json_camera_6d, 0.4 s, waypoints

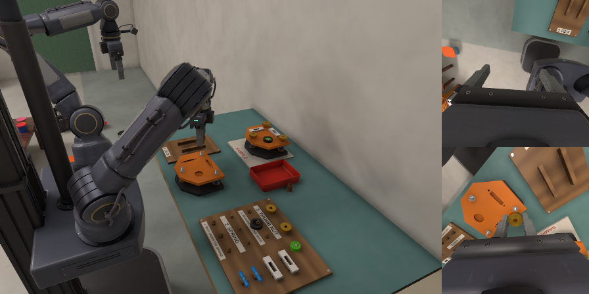R -70 -25 1055, -2 84 54, 18 -52 83, 30. L -405 -297 1164, -2 84 54, 49 48 -73, 110. Base. Camera 663, 2 -84 -54
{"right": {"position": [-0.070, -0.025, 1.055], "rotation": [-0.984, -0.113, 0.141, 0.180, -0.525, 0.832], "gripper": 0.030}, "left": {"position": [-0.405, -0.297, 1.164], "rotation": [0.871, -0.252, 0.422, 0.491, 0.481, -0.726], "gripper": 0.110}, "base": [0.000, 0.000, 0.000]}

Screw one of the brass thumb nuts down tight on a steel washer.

{"right": {"position": [-0.071, 0.001, 1.071], "rotation": [-0.983, -0.115, 0.140, 0.180, -0.531, 0.828], "gripper": 0.020}, "left": {"position": [-0.405, -0.297, 1.165], "rotation": [0.871, -0.253, 0.422, 0.491, 0.482, -0.726], "gripper": 0.110}, "base": [0.000, 0.000, 0.000]}
